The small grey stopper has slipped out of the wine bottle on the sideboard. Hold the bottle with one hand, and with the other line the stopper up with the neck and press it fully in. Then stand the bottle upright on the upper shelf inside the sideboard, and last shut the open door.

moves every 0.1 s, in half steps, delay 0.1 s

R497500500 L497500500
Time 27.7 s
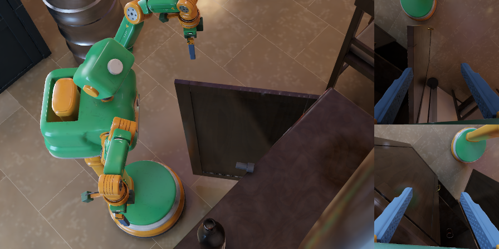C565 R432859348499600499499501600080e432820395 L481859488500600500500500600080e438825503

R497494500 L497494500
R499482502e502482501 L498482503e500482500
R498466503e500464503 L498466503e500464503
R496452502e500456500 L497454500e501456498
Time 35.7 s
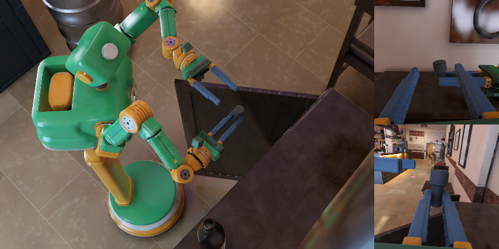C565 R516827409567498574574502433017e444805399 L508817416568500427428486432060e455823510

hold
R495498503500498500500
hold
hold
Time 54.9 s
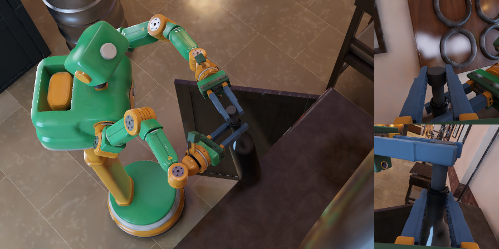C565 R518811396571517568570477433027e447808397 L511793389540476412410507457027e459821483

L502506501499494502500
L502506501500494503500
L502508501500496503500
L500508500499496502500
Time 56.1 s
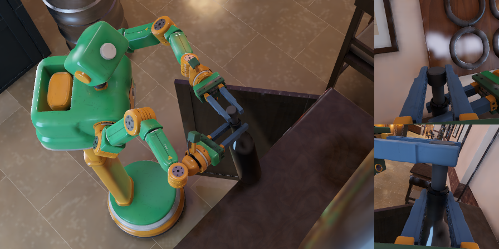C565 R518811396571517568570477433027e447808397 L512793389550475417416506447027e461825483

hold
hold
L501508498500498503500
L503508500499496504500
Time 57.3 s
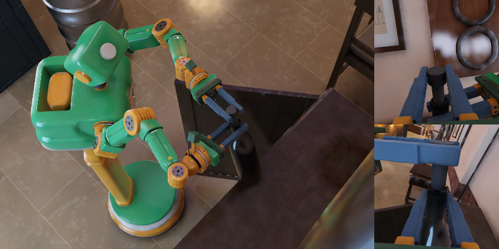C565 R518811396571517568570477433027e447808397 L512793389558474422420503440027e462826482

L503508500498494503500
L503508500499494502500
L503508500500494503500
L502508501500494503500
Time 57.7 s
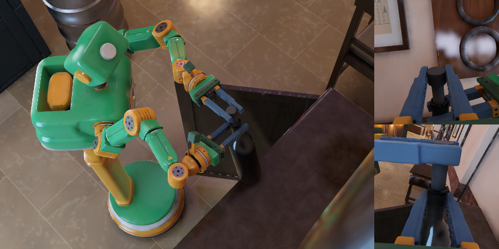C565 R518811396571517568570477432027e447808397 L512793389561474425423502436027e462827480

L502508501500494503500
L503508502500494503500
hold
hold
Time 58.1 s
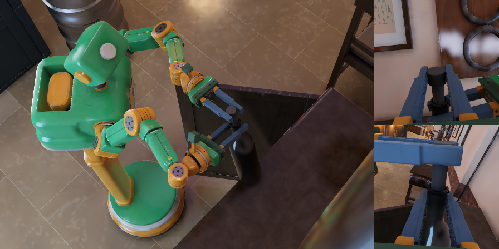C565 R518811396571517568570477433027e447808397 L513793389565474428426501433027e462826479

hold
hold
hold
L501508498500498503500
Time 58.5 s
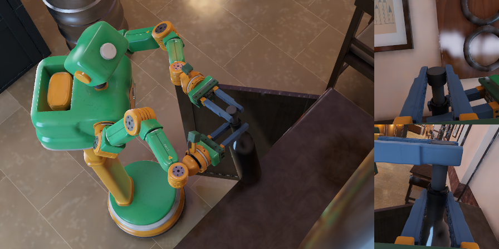C565 R518811396571517568570477433027e447808397 L513793390565474428426501433027e462827479

L503508500500496503500
L503508500500494503500
L503508500498494503500
L503508500498494503500
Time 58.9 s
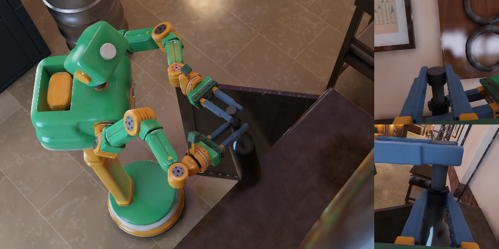C565 R518811396571517568570477432027e447808397 L513793389567474430428500431027e461826478

L503508500499494504500
L503508502500494503500
L503508502500494503500
L504508501499494504500
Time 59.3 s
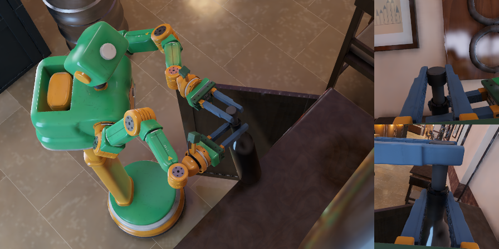C565 R518811396571517568570477432027e447808397 L513793390570474434431499428027e461826477

L503508500499494504500
L503510500498494503500
L503510500499494502500
L503510500500494503500
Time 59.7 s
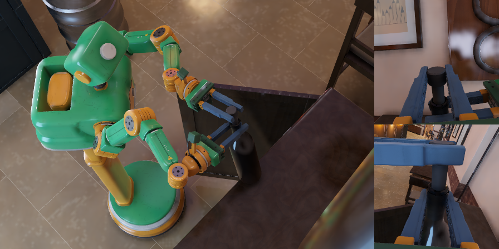C565 R518811396571517568570477432027e447808397 L513793390573473438435497424027e461826475

L504510501499494504500
L504510501499494504500
Le492490494
L503510500500498503500
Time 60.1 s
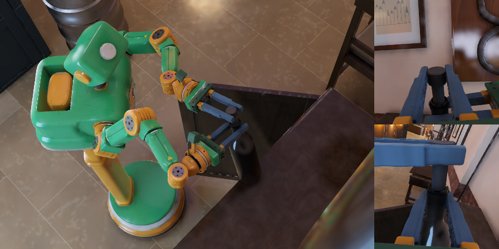C565 R518811396571516568570477432027e447808397 L513793390576474441438497422027e460826474

hold
hold
hold
hold
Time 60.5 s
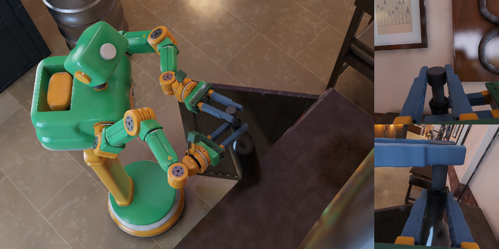C565 R518811396571517568570477432027e447808397 L513793390577473442439496421027e459825473

L504510498502500504500
hold
L504510498502500504500
L505512497
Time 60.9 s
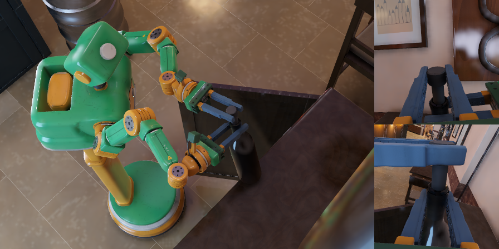C565 R518811396571517568570477432027e447808397 L513793390577474442439497421027e459825473

hold
L505512497503500502500
hold
L507514495502500504500
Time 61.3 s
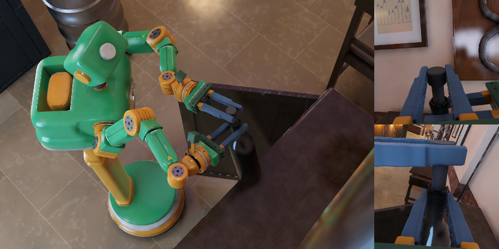C565 R518811396571516568570477432027e447808397 L513793390577475442439497421027e458824473

hold
hold
hold
hold
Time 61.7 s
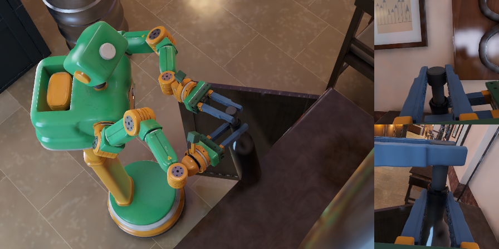C565 R518811396571516568570477432027e447808397 L513793390577475442439497421027e458824473

hold
hold
hold
hold
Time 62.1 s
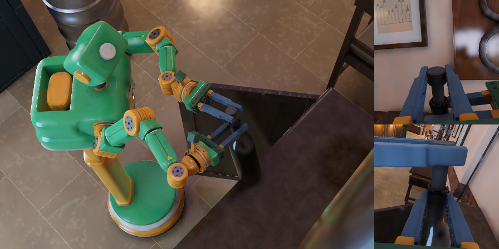C565 R518811396571517568570477432027e447808397 L513793390577475442439497421027e458824473

hold
L507514498502504504500
L507514498503506502500
L507514498502506501500
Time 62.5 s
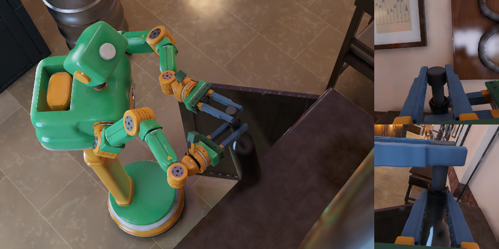C565 R518811396571517568570477432027e447808397 L513793390577476440438498421027e458824473

L508514496502506501500
L507514495503508502500e502498507
L507514495503508502500
L507512495503506502500
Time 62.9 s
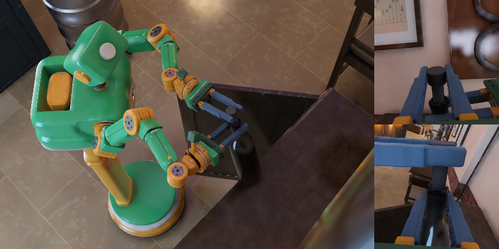C565 R518811396572517568570477432027e447808397 L513793390574475437435499424027e459824475

L507512495502506501500
L505514497502506501500
L505514497502506501500
L505514497503506502500
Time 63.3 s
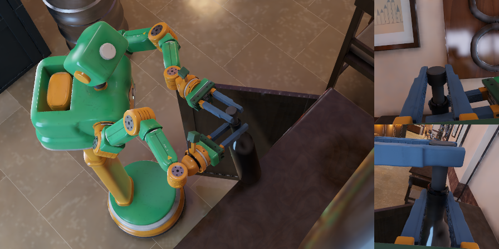C565 R518811396572517568570477432027e447808397 L513793389571475434432500427027e460824476

L507514495503508502500
L507514495503508502500
L505514497502506504500
L507514498500506503500
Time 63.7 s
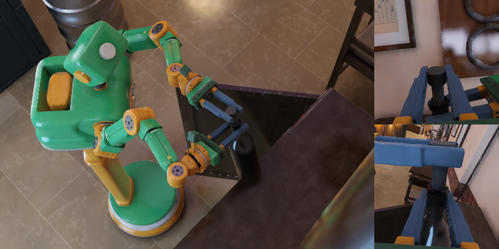C565 R518811396572517568570477432027e447808397 L513793389567476430428501430027e460824478

L505514497502506501500
L507514495503506502500
L507514495503506502500
L507514495503506502500
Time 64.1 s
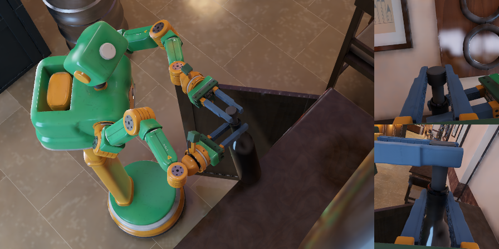C565 R518811396572517568570477432027e447808397 L512793389564476427425502433027e461825479

L505514497503506502500
hold
hold
hold
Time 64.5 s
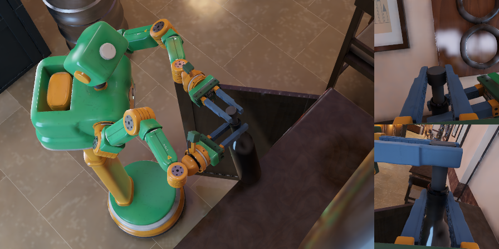C565 R518811396572517568570477432027e447808397 L512793389562476425423503436027e461825480

L508514496500504503500
L508514496500506503500
L507514498502506504500
hold
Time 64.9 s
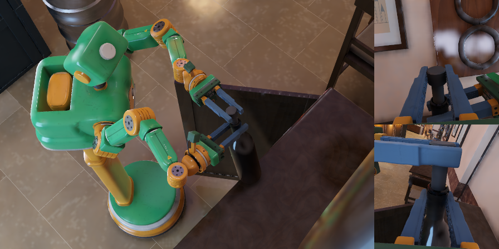C565 R518811396572517568570477432027e447808397 L512793389559476423421502438027e461825481

L507514495503506502500
hold
L505512497502506501500
L505512497502506501500
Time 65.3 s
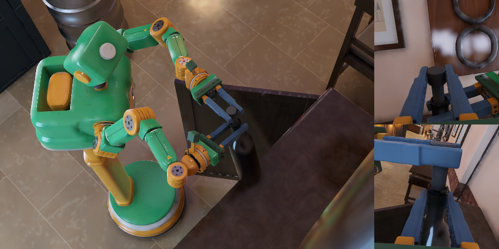C565 R518811396572517568570477432027e447808397 L512793389557476421419503441027e461825481

L505512497502506501500
L504512498503506500500
L504512498503506500500
L504512498503506500500
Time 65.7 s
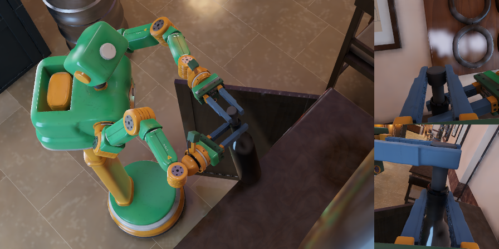C565 R518811396572517568570477432027e447808397 L512793389554476419417504444027e461824482

hold
L502512497503504500500
L502512497503506500500
L502512497503506500500
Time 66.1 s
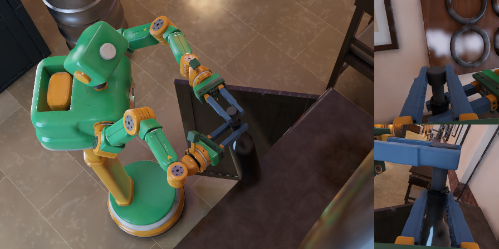C565 R518811396572517568570477432027e447808397 L512794389551477417416504447027e461824482

L504510498503506500500
L504510498503506500500
hold
hold
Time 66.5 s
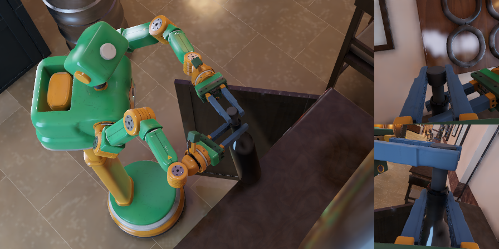C565 R518811396572517568570477432027e447808397 L512794389547477415413505450027e460823483

L504510498
L504510498502500501500
hold
hold
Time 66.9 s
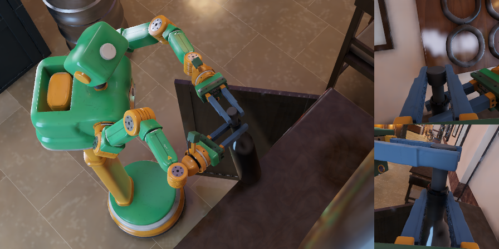C565 R518811396571517568570477432027e447808397 L512794388547477415413505451027e460823482

L503510500
L503510500501500498500
L503512500
L503512500501498498500
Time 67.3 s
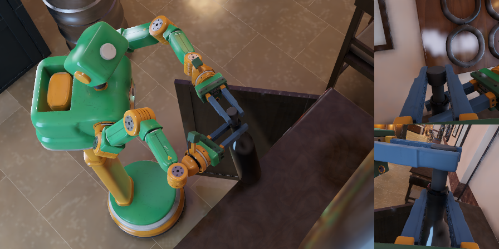C565 R518811396571517568570477432027e447808397 L512794388547476415413505451027e460823482

L503514500
L506514499501500498500
L506514499
hold
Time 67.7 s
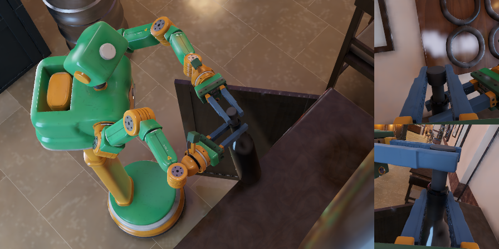C565 R517811396571517568570477432027e447808397 L512794388547475415413506450027e461825483

hold
hold
hold
L506514499
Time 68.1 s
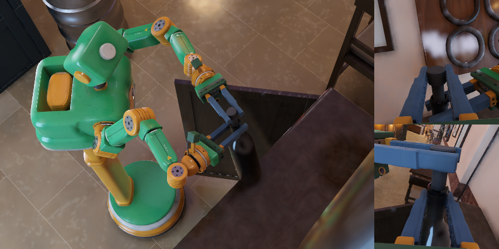C565 R517811396571517568570477432027e447808397 L512794388547475415413506451027e462825483

L506514499
hold
hold
hold
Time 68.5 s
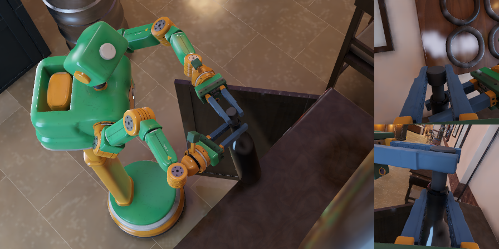C565 R517811396571517568570477432027e447808397 L512794388547475415413506451027e462826483

L507514498
hold
hold
hold
